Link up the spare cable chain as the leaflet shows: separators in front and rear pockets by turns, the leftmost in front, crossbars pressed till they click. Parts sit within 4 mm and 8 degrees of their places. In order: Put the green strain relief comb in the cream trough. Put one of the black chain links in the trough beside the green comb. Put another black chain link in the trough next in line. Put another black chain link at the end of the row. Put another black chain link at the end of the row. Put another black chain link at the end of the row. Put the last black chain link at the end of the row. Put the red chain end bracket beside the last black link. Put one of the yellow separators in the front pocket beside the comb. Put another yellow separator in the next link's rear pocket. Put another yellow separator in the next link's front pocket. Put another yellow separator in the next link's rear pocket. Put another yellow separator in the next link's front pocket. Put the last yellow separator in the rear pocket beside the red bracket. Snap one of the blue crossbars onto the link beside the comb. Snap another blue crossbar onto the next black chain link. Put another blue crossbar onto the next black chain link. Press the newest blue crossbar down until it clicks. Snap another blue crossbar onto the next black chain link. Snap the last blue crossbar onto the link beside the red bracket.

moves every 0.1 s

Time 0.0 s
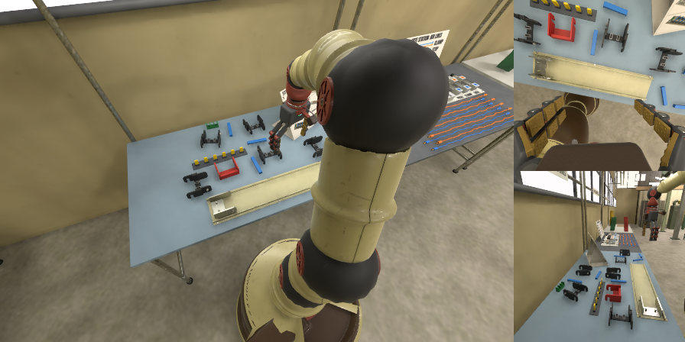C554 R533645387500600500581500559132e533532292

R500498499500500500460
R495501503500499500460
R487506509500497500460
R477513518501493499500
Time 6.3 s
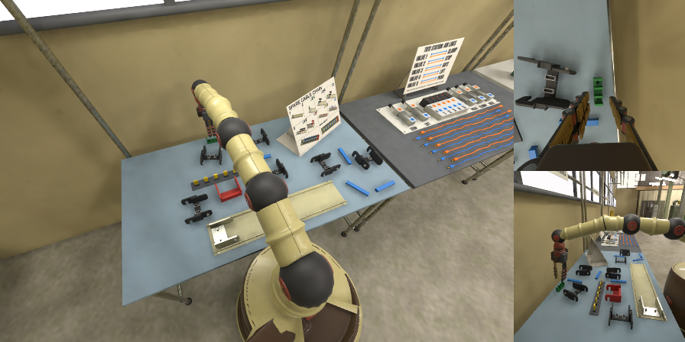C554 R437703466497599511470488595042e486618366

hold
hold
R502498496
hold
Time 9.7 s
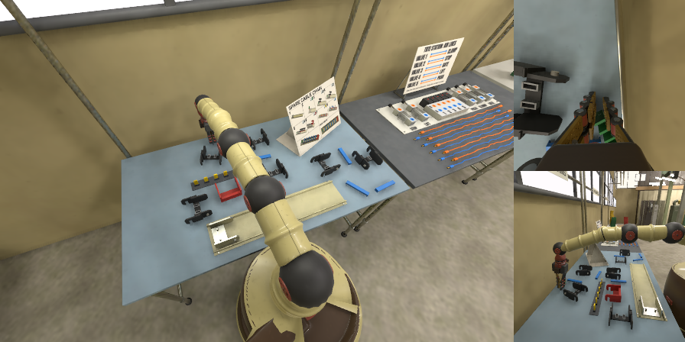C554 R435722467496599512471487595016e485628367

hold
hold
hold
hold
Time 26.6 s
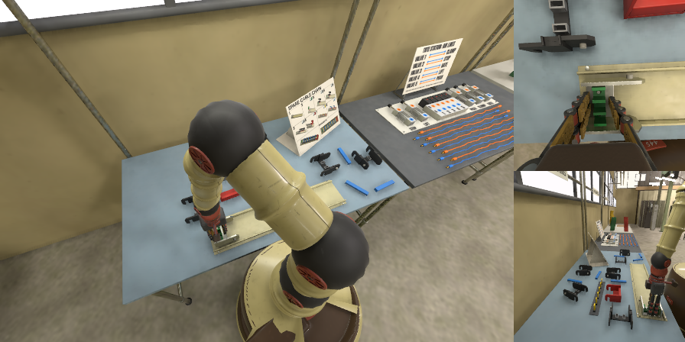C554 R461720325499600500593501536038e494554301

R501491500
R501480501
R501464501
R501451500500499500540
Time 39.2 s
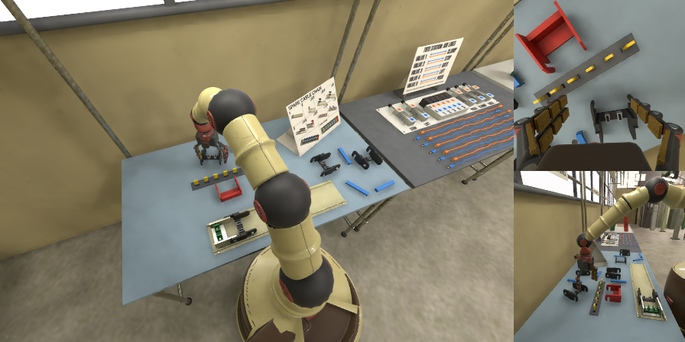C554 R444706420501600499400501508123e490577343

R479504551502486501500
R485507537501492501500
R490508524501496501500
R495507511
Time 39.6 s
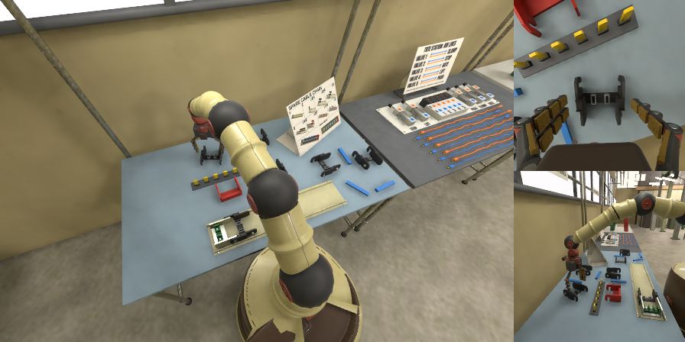C554 R439710433501600499400501497123e486591352

R499502503
R501498500502500501500
R501498499
hold
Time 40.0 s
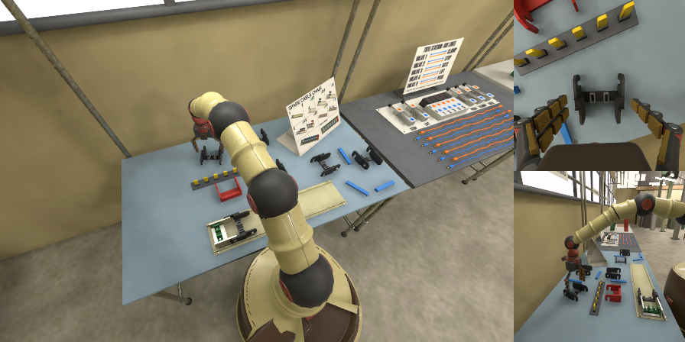C554 R438710434500600500400500497123e486591353

R500502499
R500507500
R500513499
R501517499
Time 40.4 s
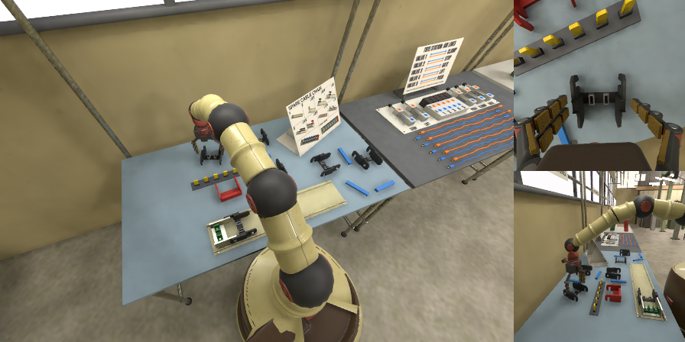C554 R438714434500600500400500497123e486594354

R501517499
R501514499
R501509499
R501503499
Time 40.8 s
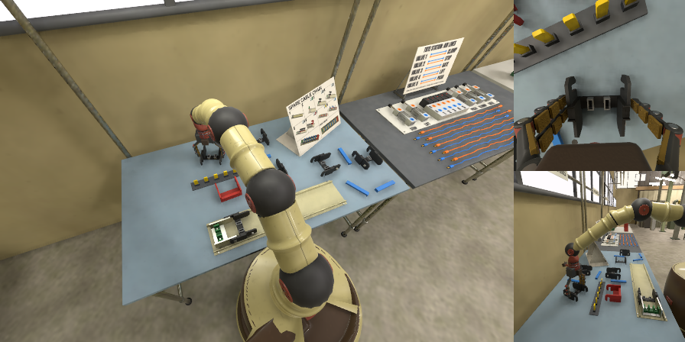C554 R438720434500600500400500497123e485597355

hold
R501498499500500500479
hold
hold
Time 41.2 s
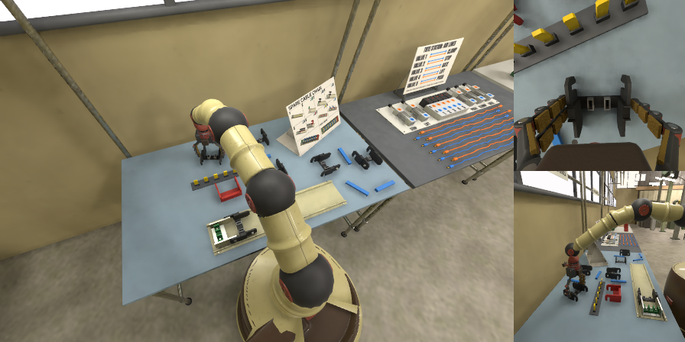C554 R438720434500600500400500497122e485597355

hold
hold
hold
hold
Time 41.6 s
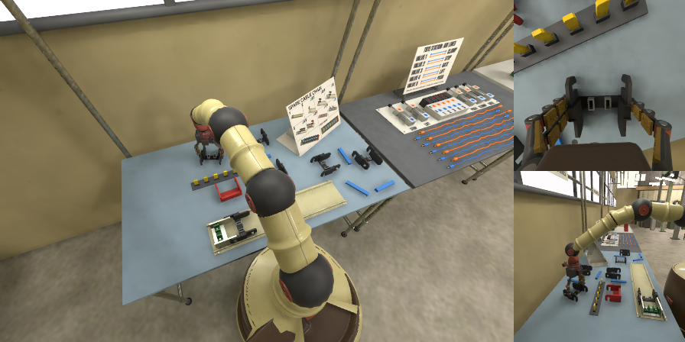C554 R438720434500600500400500497110e485597355

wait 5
R500498498
hold
hold
hold
R501487499
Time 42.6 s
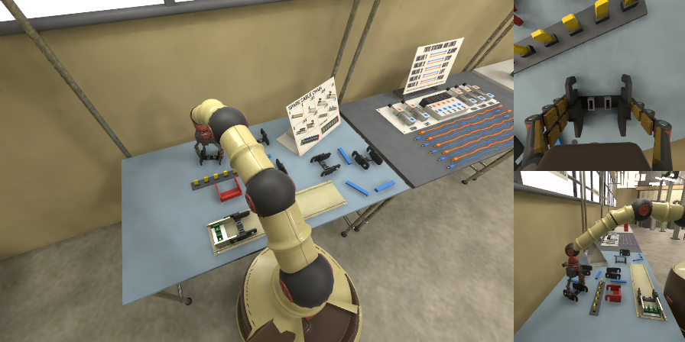C554 R438720434500600500400500497109e485597355

R503474498500501500500
R507458490500504500500
R515454478500508500500
R524460463500512500500
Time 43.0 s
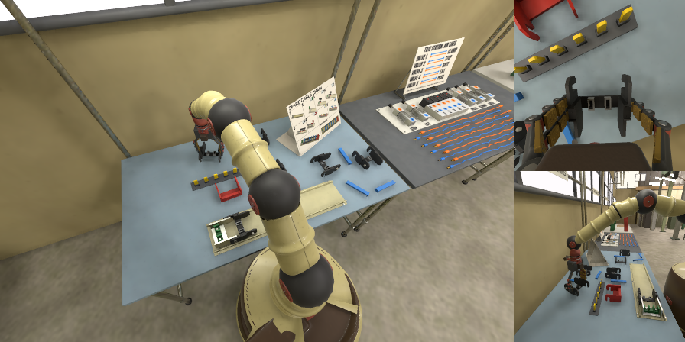C554 R441707430500600501400500502109e488586349

R532472451499516500500
R537486443499519500500
R538493442499522500500
R539498441499523499500
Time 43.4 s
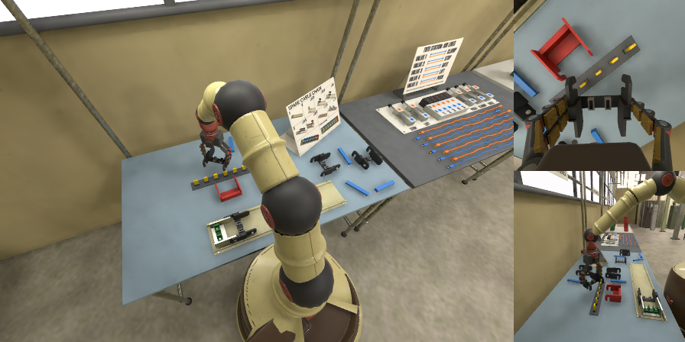C554 R454700410499600501404499528109e497567336

R539499440498524499500
R538499440498525499500
R538498440499526500500
R539498440499525499500
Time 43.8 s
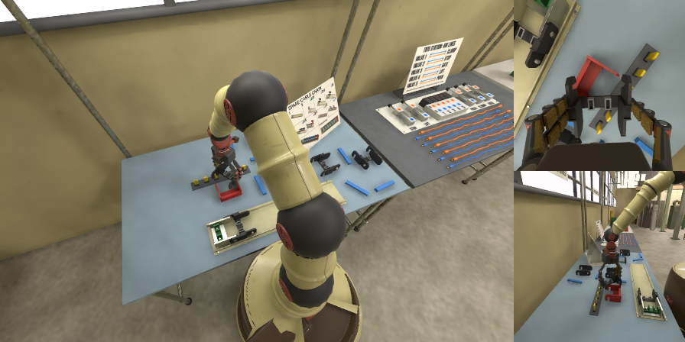C554 R469700387499600501419499559109e505555322

R539499440499525499500
R539499441499524499500
R538499441499522500500
R538499442499520500500
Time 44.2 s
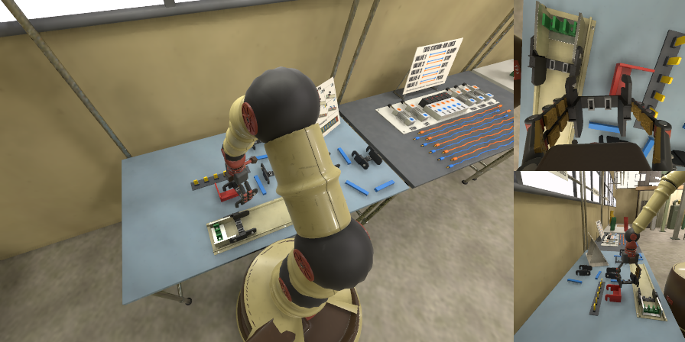C554 R484700363499600501443499582109e514547307

R537500444499518499500
R532502451499514499500
R526505459498509499500
R518510473498505500500
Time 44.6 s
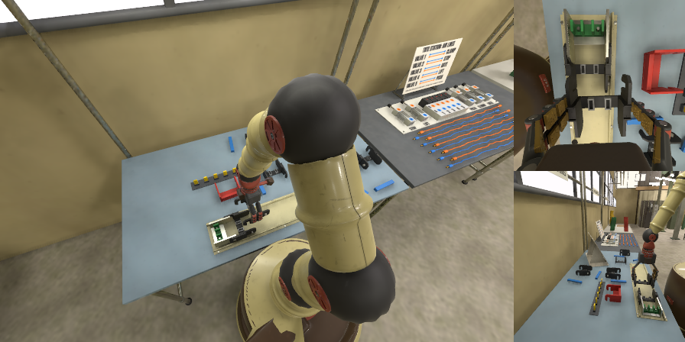C553 R497701344500600501461499592109e521542296

R510512486499502500500
R505508494
hold
hold
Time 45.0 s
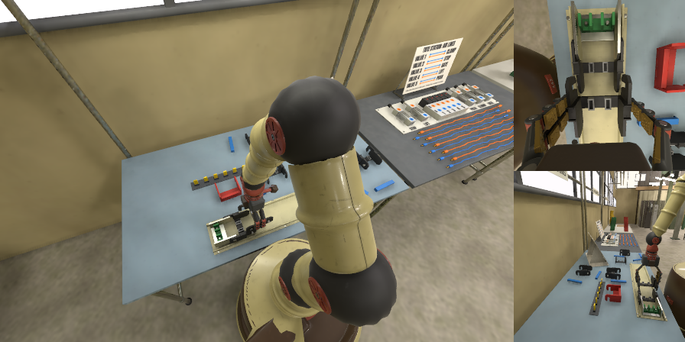C554 R500705340500600500463500593109e521543296

hold
hold
hold
hold
hold
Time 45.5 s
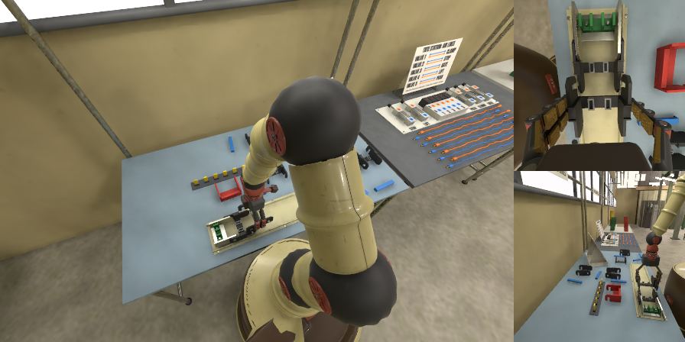C554 R500705340500600500462500593109e521543296

R501499500
R502500500500500499500
R503502501
R502504500
R501504500
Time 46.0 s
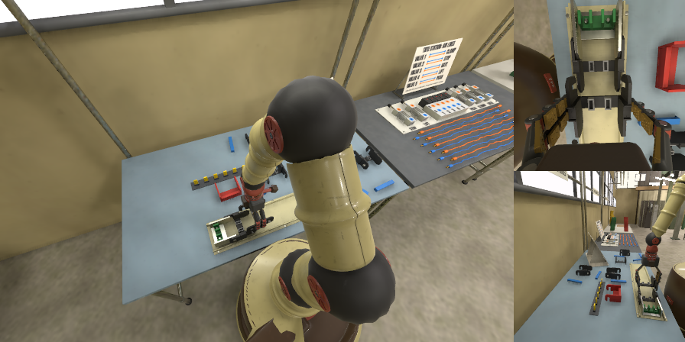C554 R500706341501600500462501593109e520544298

R501504499
R501504500
R501505499
R501505500
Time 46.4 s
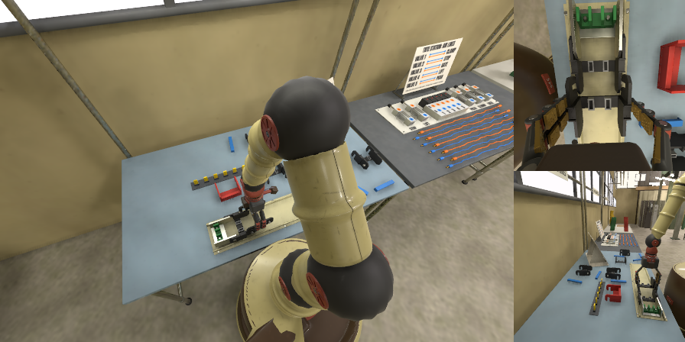C554 R500709341501600500462500593109e519545300

R501505499
R501504499
R501504499
R501504500
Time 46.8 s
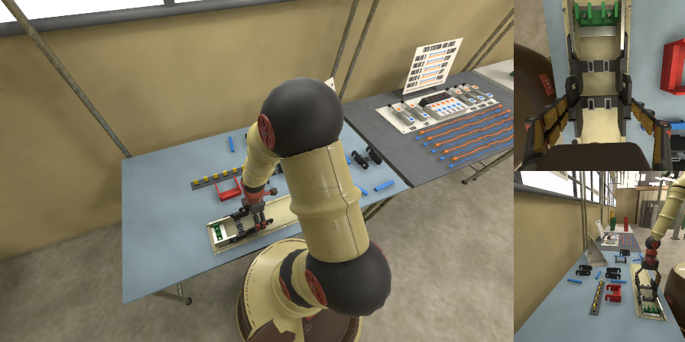C554 R500711340501600500462501593109e518547302

R501504500
R501504499
R501505499
R501505499
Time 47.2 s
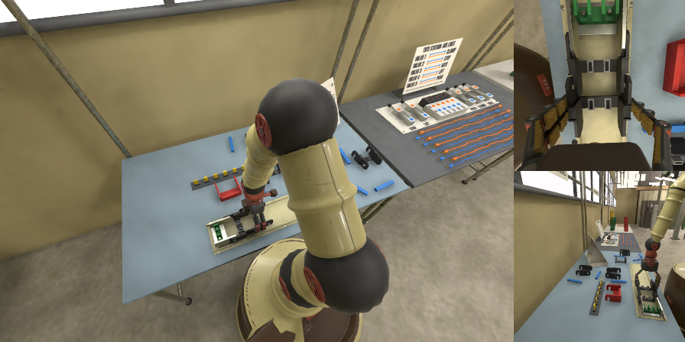C554 R500714340501600500462501593109e517548304

R501504500
R501504500
R501504500
R501505499
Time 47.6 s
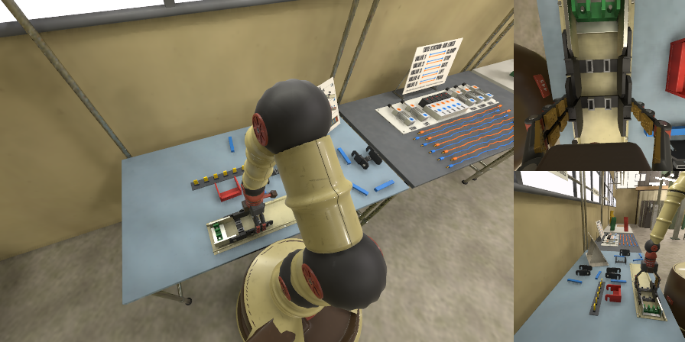C554 R500716341501600500462501593109e516550306

R501504499
R501505499
R501504499
R501504499
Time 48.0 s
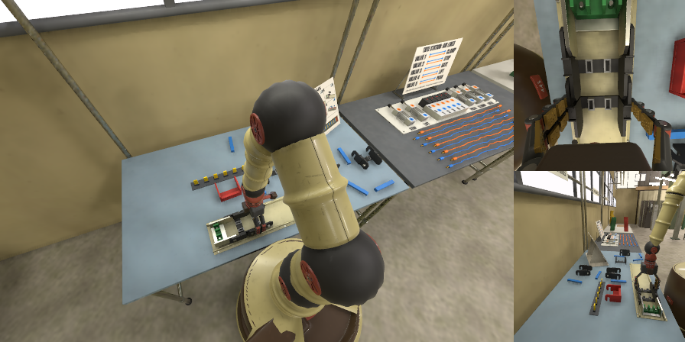C554 R500719340501600500462501593109e515551309

hold
hold
R501498500
hold
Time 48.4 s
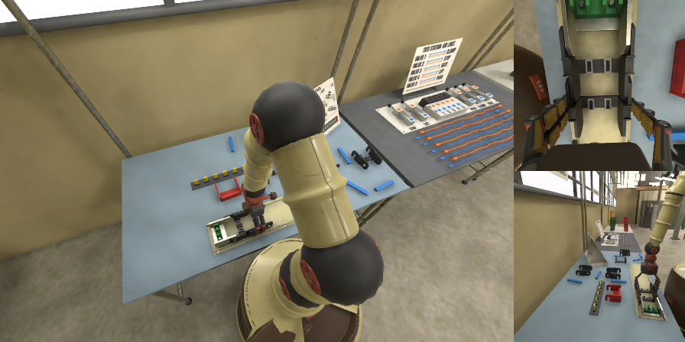C554 R500719340500600500462500593109e515552309

hold
hold
hold
R501499499500500500513
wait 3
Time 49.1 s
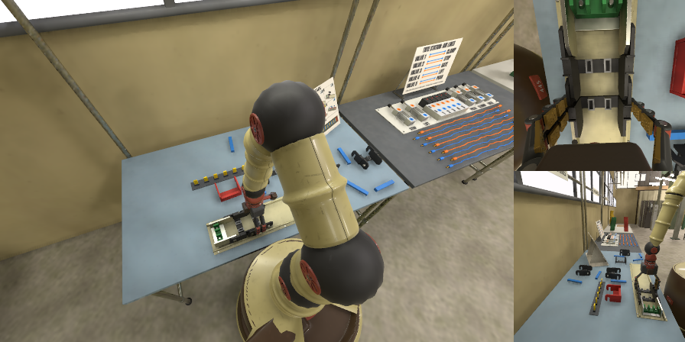C554 R500719340501600500463500593109e515552309

hold
hold
hold
hold
